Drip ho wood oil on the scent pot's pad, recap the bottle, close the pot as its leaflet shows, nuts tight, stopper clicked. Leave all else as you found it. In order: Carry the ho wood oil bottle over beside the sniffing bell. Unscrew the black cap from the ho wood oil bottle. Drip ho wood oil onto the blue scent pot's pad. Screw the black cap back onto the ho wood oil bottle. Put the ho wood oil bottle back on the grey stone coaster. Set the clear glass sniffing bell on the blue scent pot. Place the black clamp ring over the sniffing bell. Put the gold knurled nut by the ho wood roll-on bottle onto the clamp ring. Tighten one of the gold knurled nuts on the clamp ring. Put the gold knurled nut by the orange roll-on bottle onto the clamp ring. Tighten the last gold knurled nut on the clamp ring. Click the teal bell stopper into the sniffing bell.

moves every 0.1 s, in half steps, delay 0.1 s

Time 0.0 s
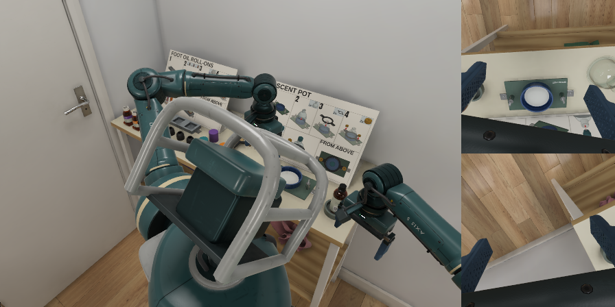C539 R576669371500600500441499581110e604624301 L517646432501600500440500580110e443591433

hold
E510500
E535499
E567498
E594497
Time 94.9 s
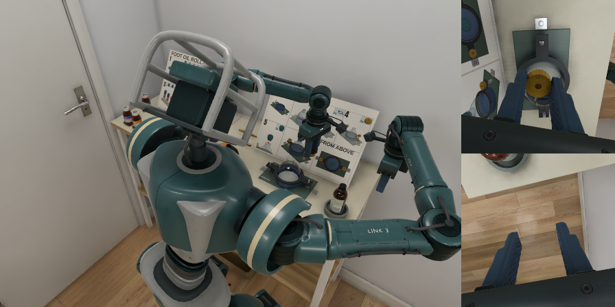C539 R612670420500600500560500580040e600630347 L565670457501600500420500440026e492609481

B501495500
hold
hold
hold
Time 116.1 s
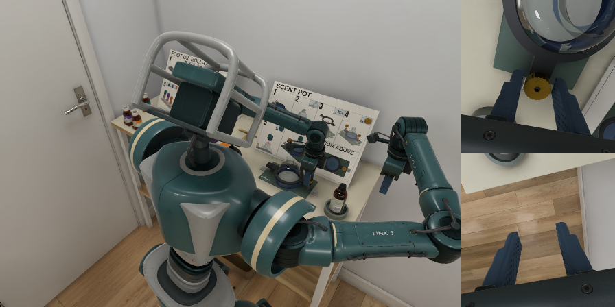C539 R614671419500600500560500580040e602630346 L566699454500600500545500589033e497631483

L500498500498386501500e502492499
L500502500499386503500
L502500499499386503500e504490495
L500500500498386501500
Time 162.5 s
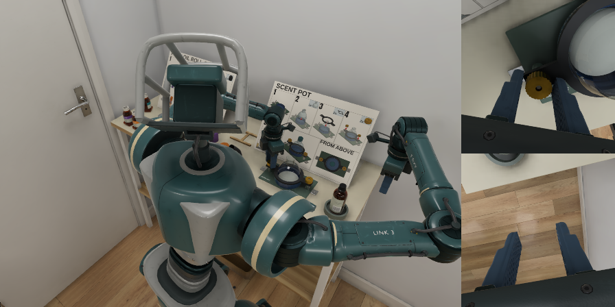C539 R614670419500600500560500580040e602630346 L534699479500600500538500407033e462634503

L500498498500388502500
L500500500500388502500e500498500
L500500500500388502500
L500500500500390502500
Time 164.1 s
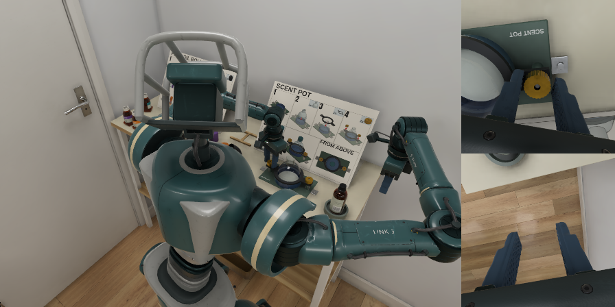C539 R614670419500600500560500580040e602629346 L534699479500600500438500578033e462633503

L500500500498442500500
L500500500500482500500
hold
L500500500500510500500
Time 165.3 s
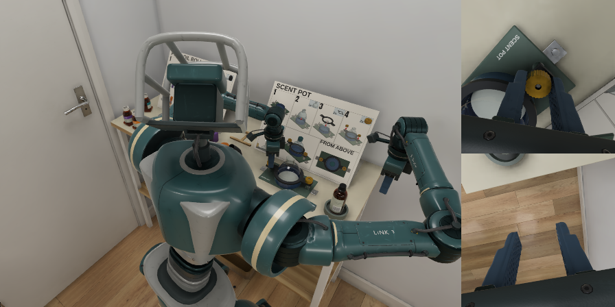C539 R614670419500600500560500580040e602630346 L534699479500600500521500598026e463633503

L498500502500604498500
L498500502500602498500e498496500
L500500502500604498500
L500500502500602498500
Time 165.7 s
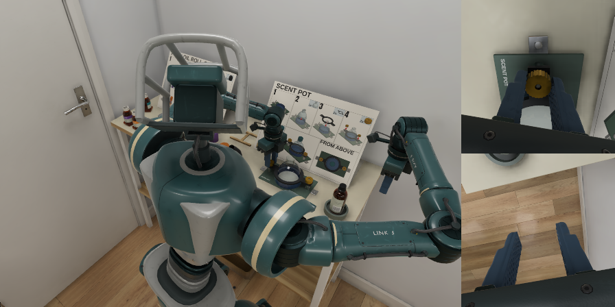C539 R614670419500600500560500580040e602630346 L534699479500600500584500554026e462633503

L500500502500602498500
L500500502500604498500e498496500
L500500502500604498500
L500500502500606496500
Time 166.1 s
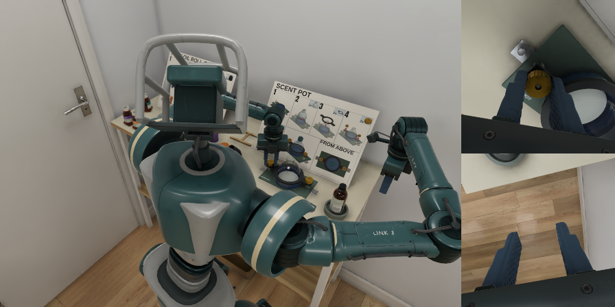C539 R614670419500600500560500580040e602630346 L534699479499600500598501479026e463633503

L500502500500606498500e500500500
L500502500500606498500
L498502500500606498500
L498500500500596498500e496498500
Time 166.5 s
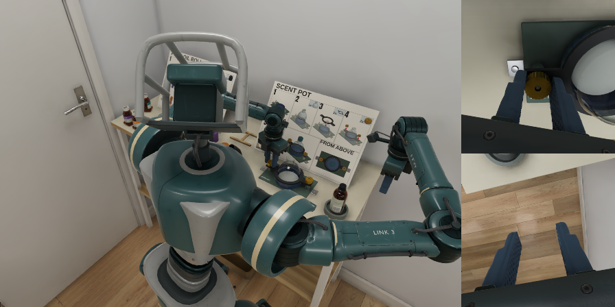C539 R614670419500600500560500580040e602630346 L534699479499600500553500415027e463633503

L498500500500558498500
hold
hold
L498500502500502500510
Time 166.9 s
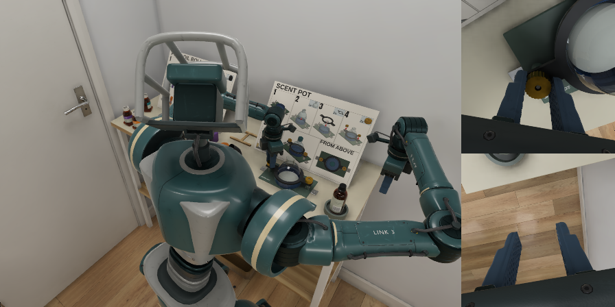C539 R614670419500600500560500580040e602629346 L534699479500600500522500402026e462633503

hold
L500500500
hold
hold
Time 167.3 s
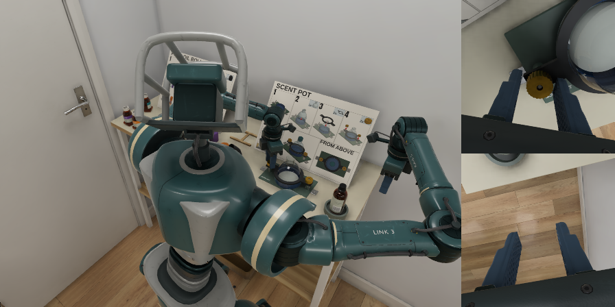C539 R614670419500600500560500580040e602630346 L534699479500600500521500402036e462633503

L500470500500488500500
L502426500502468500510
R502500498 L496396504504442498500e488446499
R506500496 L485388509504414498515e478436498
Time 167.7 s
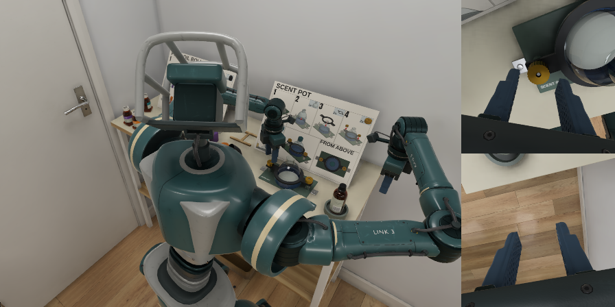C539 R614670419500600500560500580040e602629346 L534689479501600501538501407045e462630503

R512498493 L457406519504398498500
R517498491 L422434532504396496511
R523500486 L399458543504394494500
R527500484 L393474546504396494507e384492498
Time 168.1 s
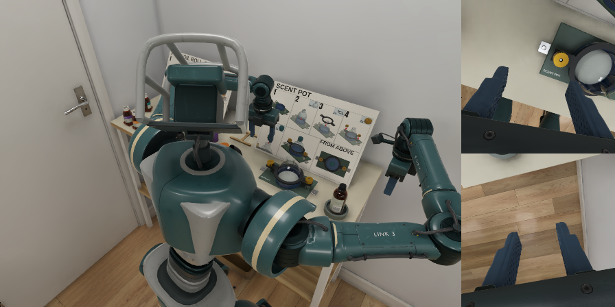C539 R617670417500600500560500580040e602630345 L521670485503600506591500460066e450619504

R533502482 L389484546503396492500e379502489
R535502481 L389490546503396490500e380516480
R533500482 L387492548503394490500e382520470
R531500482 L387494548501396488500
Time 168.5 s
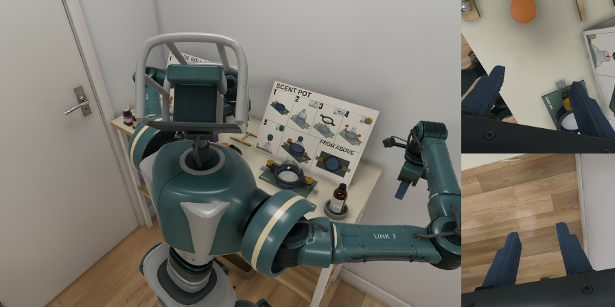C539 R624670413500600500560500580040e602630342 L497666496505599512592491538072e423620502

R529500482 L389496546501396486500
R525500484 L387498548501396486500
R519500489 L387500548501396484500
R514500493 L389500548501398482500
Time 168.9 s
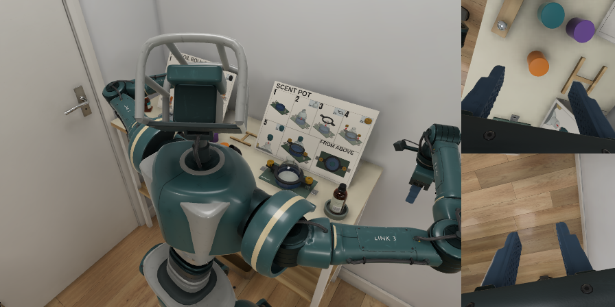C539 R630670409500600500560500580040e602630341 L472665507506598517535482592072e398628491

L389500548501396480500
R502500500 L389502548501398480500e441546430
L387502548500398478500e449546431
R500500500 L389502548500398476500e459540435
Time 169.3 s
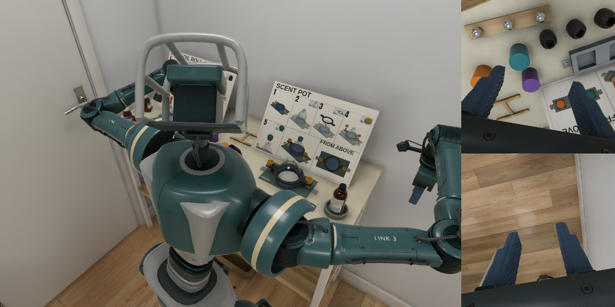C539 R631670408500600500560500580040e602630340 L447665518508597523455483588072e381638476

L393502546498402476500e472532448
L397502545498408474500e481528457
L424502533499432482500
L471498512501472492500
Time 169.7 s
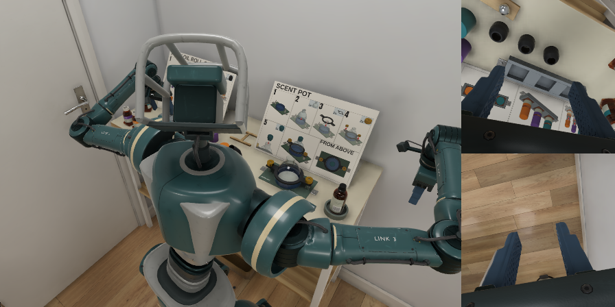C539 R631670408500600500560500580040e602630340 L424665529509596527406499535072e374646463

L496498502
hold
hold
B500501499
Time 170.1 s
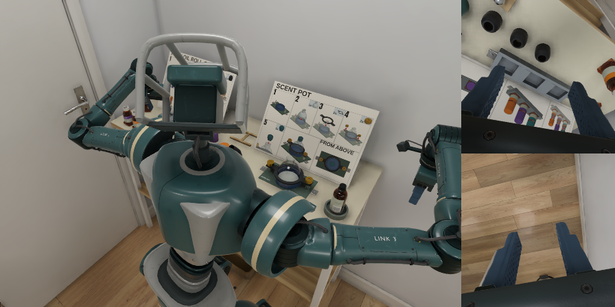C539 R631670408500600500560500580040e602630340 L422665529509595528404500529072e374647462

B499504497
B498508495
B496512493
B495516490
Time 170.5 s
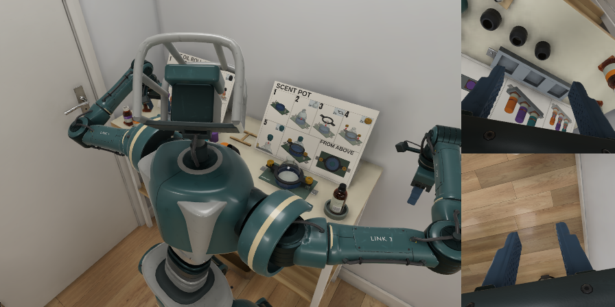C539 R629670408500600500561500579040e600630340 L422665531509595528405500530072e373647464

B494520487
B494523485
B493526484
B492528482
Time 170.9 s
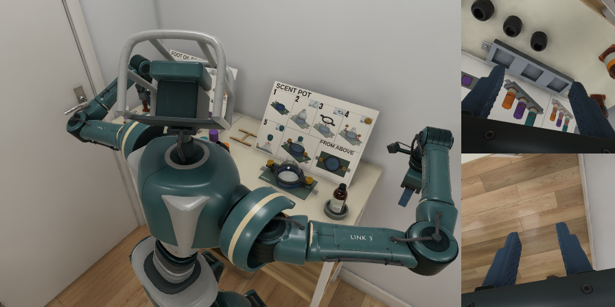C539 R622670406500600500564500577040e591630340 L420665538510595528406500534072e368647472

B492531480
B492533478
B491535477
B490536477
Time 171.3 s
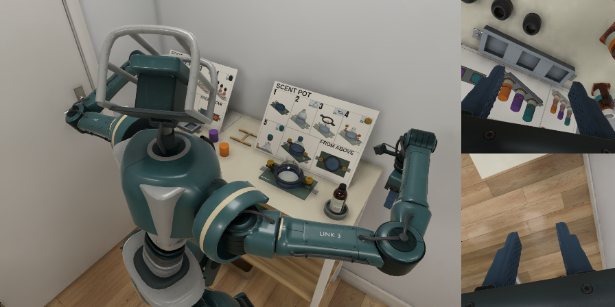C539 R611670404500600500569500573040e576630340 L418665548512595527408500540072e362647485

B490537476
B490538476
B490538476
B490537476
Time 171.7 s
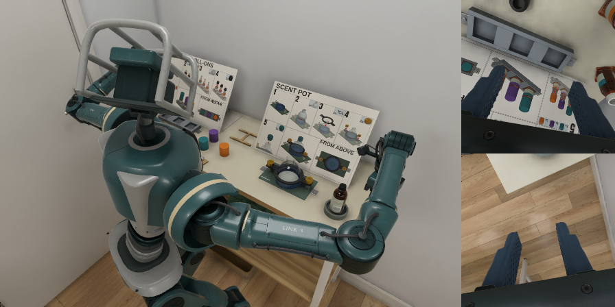C539 R597670402500600500574500567040e558630341 L415665561514595526412500547072e355647502

B490536476
B490535477
B491533479
B492531480
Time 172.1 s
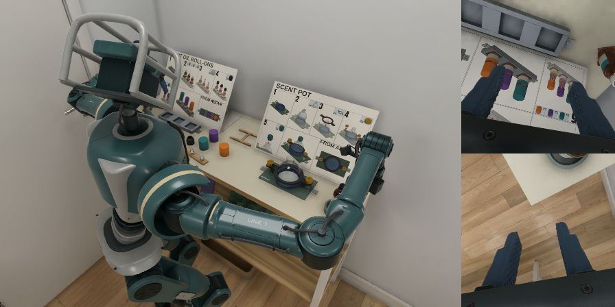C539 R584670401500600500579500562040e540630343 L414665573516595525415500553072e350647518

B492529481
B493526483
B494523485
B495520487
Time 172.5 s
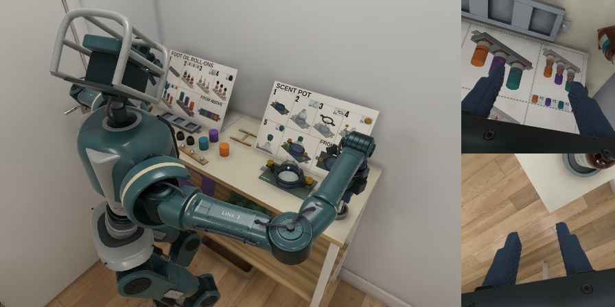C539 R574670402500600500582500557040e526630346 L414665582517595524418500558072e346647532

B495516490
B496512492
B497509494
B499505497
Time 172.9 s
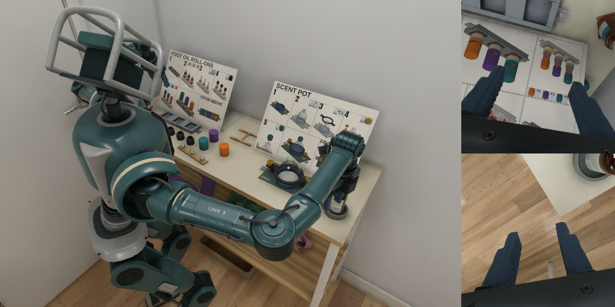C539 R568670402500600500584500555040e518630348 L414665587518595524420500560072e345647540

hold
hold
hold
hold
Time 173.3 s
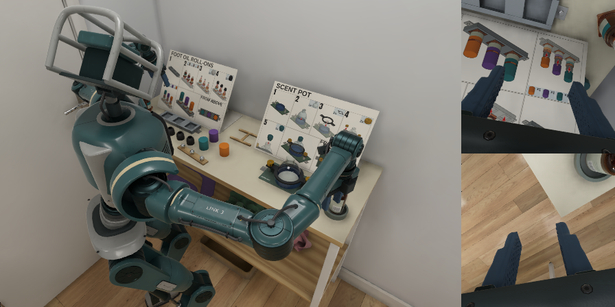C539 R568670402500600500584500554040e517630348 L414665588518595524420500561072e345647541

hold
L467504524500498500500
L433508550
L422514561500496500500
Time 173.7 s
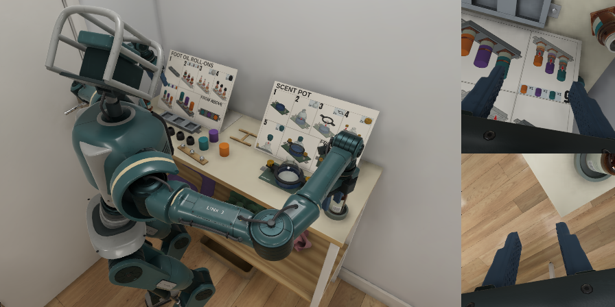C539 R568671402500600500584500554040e517630348 L409666592518595524420500560072e344647540

L430516563500496500500e493510490
L436522566500496500500e498508496
L441530568e501498502
L455536566503498501500e507492510
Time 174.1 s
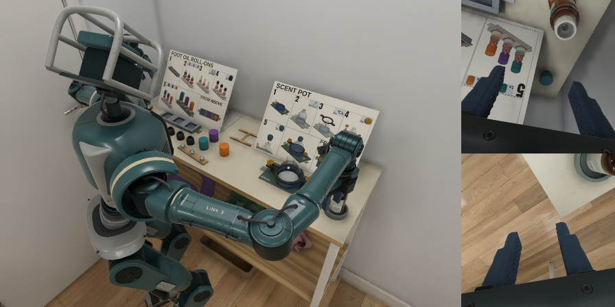C539 R568671402500600500584500554040e517630348 L394670606518596523418501558072e342649538

L473538561e513496514
L487538550
L498534540
L502528530
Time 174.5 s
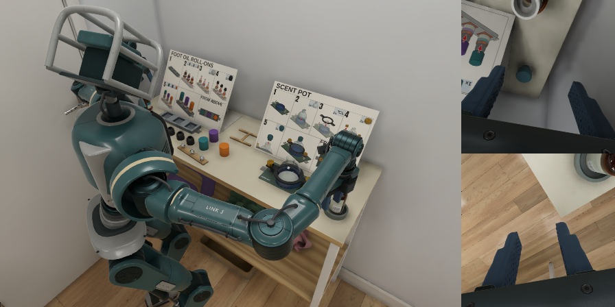C539 R568670402500600500584500554040e517630348 L389677618518595524418501558072e344648541

L505522522
L503512512
hold
L500500500
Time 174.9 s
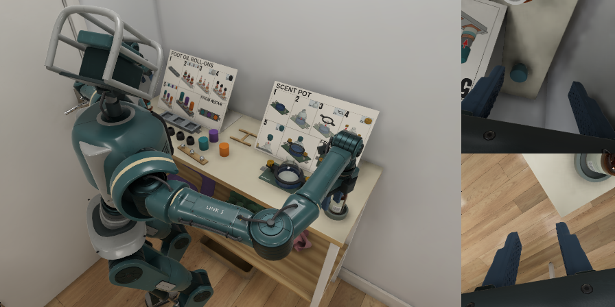C539 R568670402500600500584500554040e517630348 L390682623518595524418501558072e346646543

hold
L501504502
L507516510500502500500
L515528519500504500500
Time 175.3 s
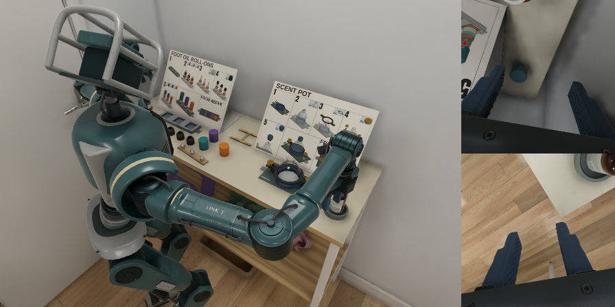C539 R568670402500600500584500554040e517630348 L390683623518595524418500558072e346646543

L520532524500506500500
L517530523500506500500
L515528519
L515526519
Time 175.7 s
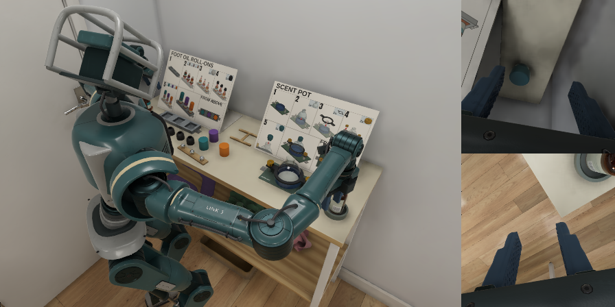C539 R568670402500600500584500554040e517630348 L394690628519596523421501561072e350644547

L513524518
L511524515
L510522513
L508518514
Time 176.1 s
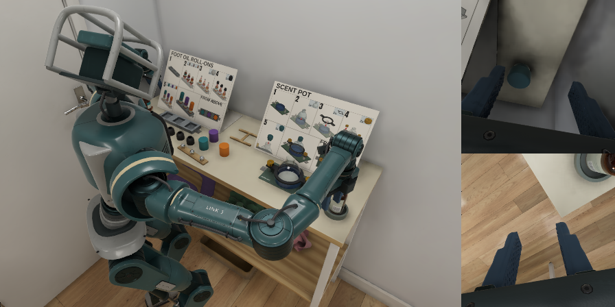C539 R568670402500600500584500554040e517630348 L397695632519596523421501561072e354642550

L508516514
L508516512
hold
hold
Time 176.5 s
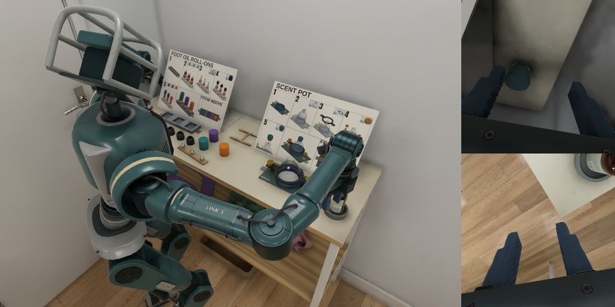C539 R568670402500600500584500554040e517630348 L399699635519596523421501561072e358640552

hold
hold
L508502507500500500506
L514504516
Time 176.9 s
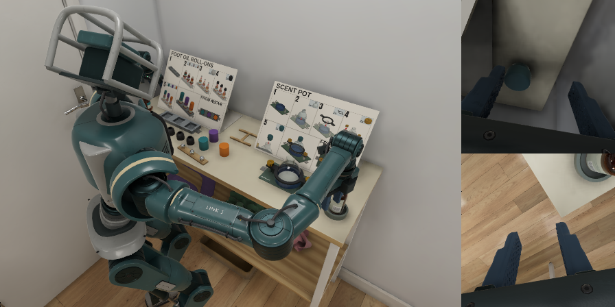C539 R568670402500600500584500554040e517630348 L399699635519595523421501561072e358640552

L515504519
L513504518500500500506
L508506514
L507510510
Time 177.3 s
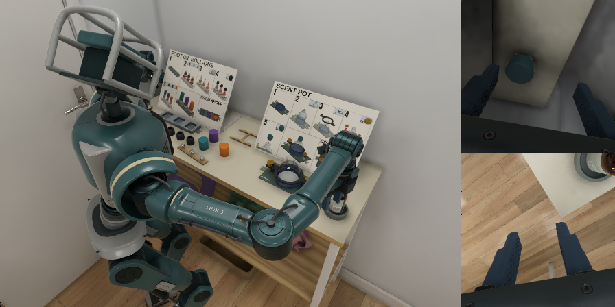C539 R568670402500600500584500554040e517630348 L402700638519596523421501561084e364637556

L502514505
L502516504503498501500
L498516501
L500512500500500500500
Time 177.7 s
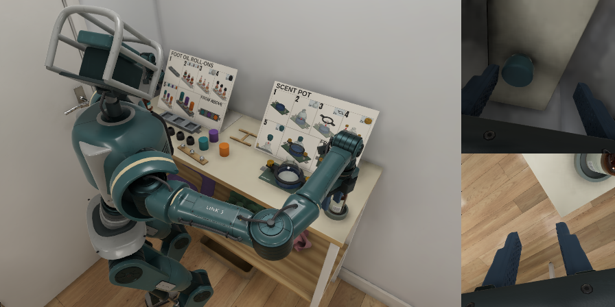C539 R568670402500600500584500554040e517630348 L403703640518595524420500561084e367636557

L500510500
L500508500
hold
hold
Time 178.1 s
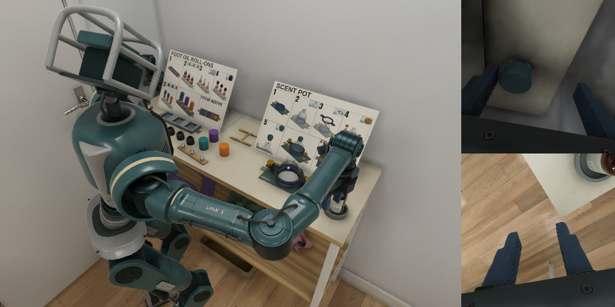C539 R568670402500600500584500554040e517630348 L403706639518595523421500561084e367636557

L500500500500500500460
L500500500500500500460
L500500500500500500460
hold
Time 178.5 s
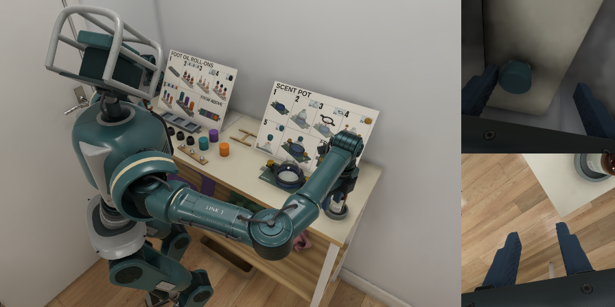C539 R568670402500600500584500554040e517630348 L403706639518595523421500561084e367636557

hold
L500500500500500500460
L500500500500500500460
L500500500500500500461
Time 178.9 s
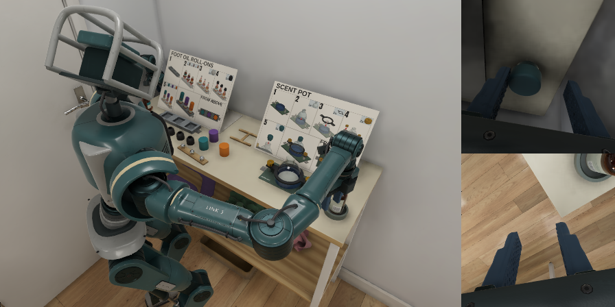C539 R568670402500600500584500554040e517630348 L403706639518595523421500561056e367636557

hold
hold
hold
hold
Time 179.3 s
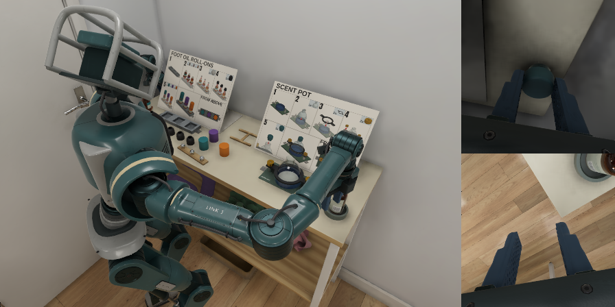C539 R568670402500600500584500554040e517630348 L403706639518595523421500561032e367636557

hold
hold
hold
hold
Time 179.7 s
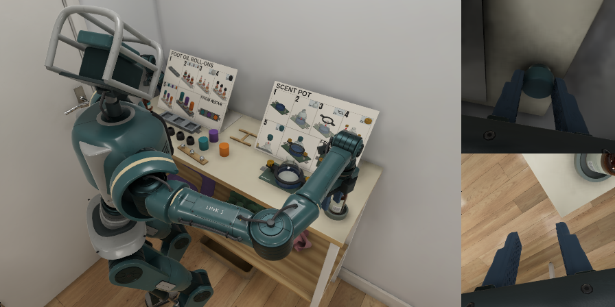C539 R568670402500600500584500554040e517630348 L403706639518595523421500561032e367636557

L500502500
hold
hold
L496490491
